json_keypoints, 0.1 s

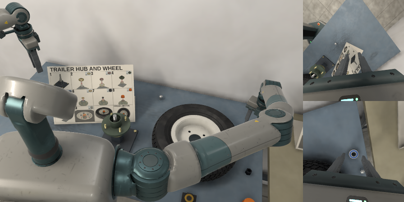R 587 -710 57, 0 0 -100, -58 -82 0, 67. L 637 315 323, -1 0 -100, 74 67 -1, 37. Base. Camera -266 -266 1086, 69 5 -72, 8 -100 1
{"right": {"points": [587.3, -710.5, 176.9, 612.4, -674.6, 57.0, 562.4, -745.7, 56.7]}, "left": {"points": [638.0, 315.4, 442.9, 658.0, 334.5, 322.7, 616.0, 296.3, 323.1]}, "base": [0.0, 0.0, 0.000]}

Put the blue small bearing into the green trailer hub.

{"right": {"points": [587.9, -711.3, 161.4, 613.1, -675.4, 41.5, 563.1, -746.5, 41.2]}, "left": {"points": [637.9, 315.6, 443.0, 657.9, 334.5, 322.8, 616.0, 296.4, 323.2]}}
